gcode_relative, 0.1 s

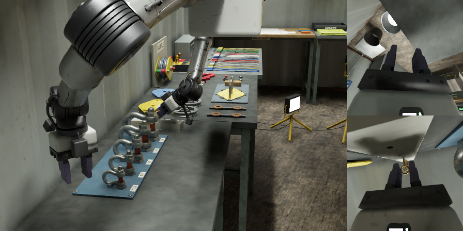R 302 -433 65, 78 -8 -62, 10 99 0, 20. L 316 366 170, -1 0 -100, -72 -70 1, 38. Base. Camera -77 1221 597, 18 -94 -31, -98 -18 -2

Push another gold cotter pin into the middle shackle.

T1 G91 G1 X0.2 Y-0.1 Z2.7 A0.0 B0.0 C0.0 S0.2
